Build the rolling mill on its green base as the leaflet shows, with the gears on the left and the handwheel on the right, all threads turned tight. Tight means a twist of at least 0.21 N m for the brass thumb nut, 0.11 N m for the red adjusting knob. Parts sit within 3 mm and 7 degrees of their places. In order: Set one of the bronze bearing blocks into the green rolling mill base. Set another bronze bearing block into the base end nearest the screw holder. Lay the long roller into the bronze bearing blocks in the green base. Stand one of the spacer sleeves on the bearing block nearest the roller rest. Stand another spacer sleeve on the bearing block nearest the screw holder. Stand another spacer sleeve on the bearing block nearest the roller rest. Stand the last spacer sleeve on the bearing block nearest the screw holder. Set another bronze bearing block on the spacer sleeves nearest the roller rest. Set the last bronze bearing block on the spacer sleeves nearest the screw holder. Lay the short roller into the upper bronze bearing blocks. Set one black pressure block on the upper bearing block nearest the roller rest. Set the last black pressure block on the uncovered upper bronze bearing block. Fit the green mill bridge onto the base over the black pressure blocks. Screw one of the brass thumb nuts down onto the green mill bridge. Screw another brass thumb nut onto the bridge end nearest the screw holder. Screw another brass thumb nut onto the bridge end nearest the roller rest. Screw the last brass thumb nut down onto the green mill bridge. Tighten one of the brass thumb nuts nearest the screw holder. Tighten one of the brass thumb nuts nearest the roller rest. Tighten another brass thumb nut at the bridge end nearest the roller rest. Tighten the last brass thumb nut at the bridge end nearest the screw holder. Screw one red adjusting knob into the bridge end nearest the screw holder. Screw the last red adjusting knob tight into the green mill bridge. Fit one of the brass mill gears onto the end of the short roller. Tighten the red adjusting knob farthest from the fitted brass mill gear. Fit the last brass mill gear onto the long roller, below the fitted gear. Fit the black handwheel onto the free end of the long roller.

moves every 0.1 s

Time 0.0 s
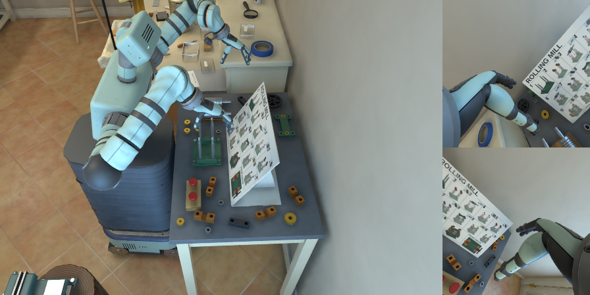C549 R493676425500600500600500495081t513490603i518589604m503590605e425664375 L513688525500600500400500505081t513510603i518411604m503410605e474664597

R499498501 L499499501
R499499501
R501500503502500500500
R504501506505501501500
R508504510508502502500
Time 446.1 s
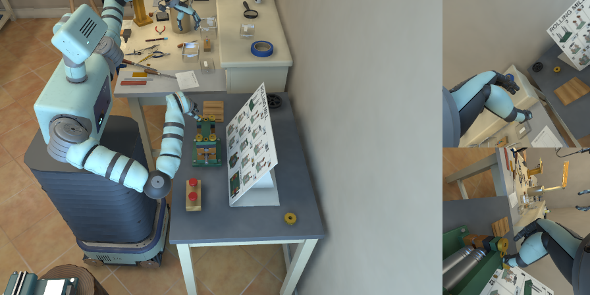C549 R476730496551585512477500597023t512515605i512564606m506537562e448718402 L465682578500600500401500486048t513491604i517431606m504430605e384666613

hold
hold
hold
R499508501e497510504
R499516503
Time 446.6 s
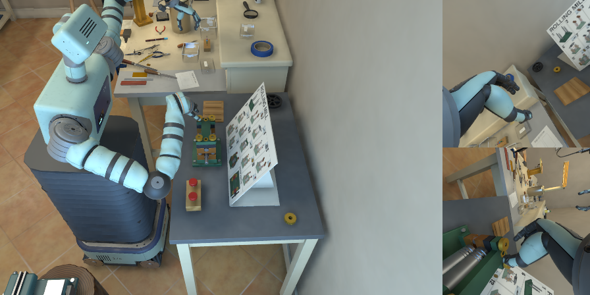C549 R476732496551585512477500597023t512515605i512564606m506537562e447719402 L465682578500600500401500486048t513491604i517431606m504430605e384666613

R499513502
R499507500
R499504499
hold
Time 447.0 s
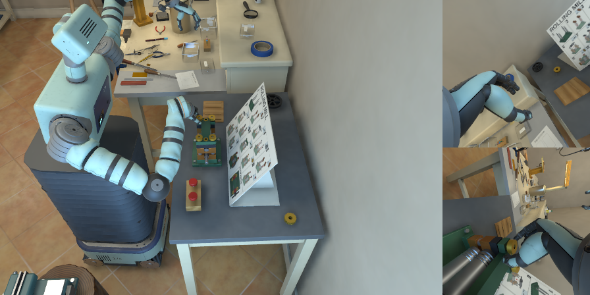C549 R476737497551585513477500597023t512515605i512564606m506537562e446723403 L465682578500600500401500486048t513491604i517431606m504430605e384666613

hold
hold
R498498501
R498497502499500499500
R498498501
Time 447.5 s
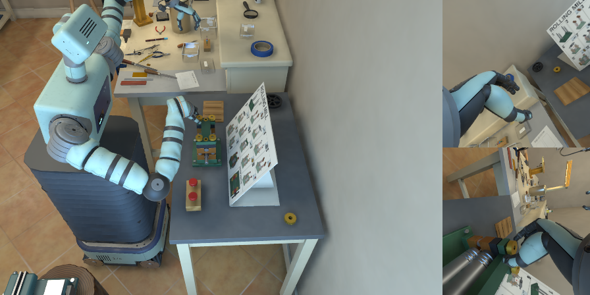C549 R476736498552585512477500597023t512515605i512564606m506537562e446722404 L465682578500600500401500486048t513491604i517431606m504430605e384666613

hold
hold
R499498499
Rt500502500i500496500
Rt500504500i500494500
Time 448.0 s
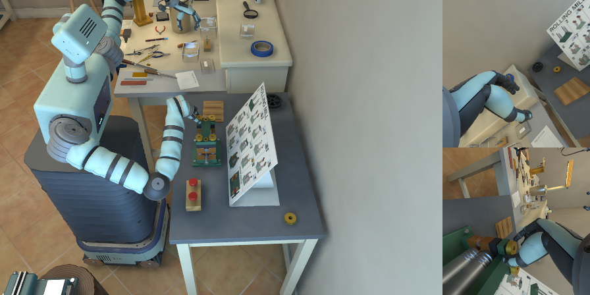C549 R476736498552585512477501597021t512516605i512562606m506537562e446722404 L465682578500600500401500486048t513491604i517431606m504430605e384666613

Rt500505500i500494500
Rt500505500i500493500
Rt500505500i500493500
Rt500505500i500498500
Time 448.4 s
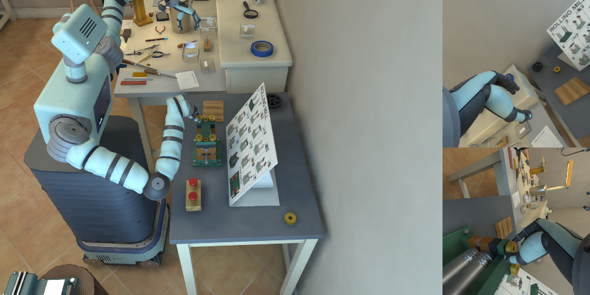C549 R476736498552585512477501597014t513521605i512557606m506537562e446722404 L465682578500600500401500486048t513491604i517431606m504430605e384666613

Rt501507498i502490497
Rt502521493i504476491m500500498
Rt504533485i507464482m500500497
Rt504537482i508462478
Ri508462478m500500497
hold
Rm500500497
hold
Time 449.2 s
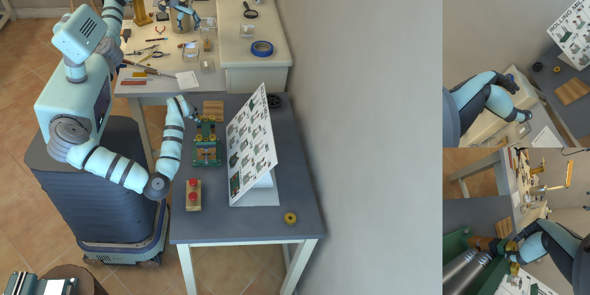C549 R476736498552585512477501597011t513523604i513556606m506537557e446722404 L465682578500600500401500486048t513491604i517431606m504430605e384666613

hold
R499498500500507500500t504536481m500500498
R499498500500515500500
R499498501501518500500
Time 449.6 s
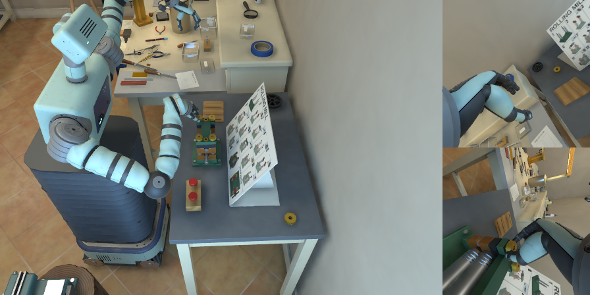C549 R476736498553585506488501599011t512523604i513556606m506537555e447722405 L465682578500600500401500486048t513491604i517431606m504430605e384666613

R499498501501519500500m500501498
R499498500500519500500
R500498500500517500500e502502515
R500498499499511499500t510538481i507463479
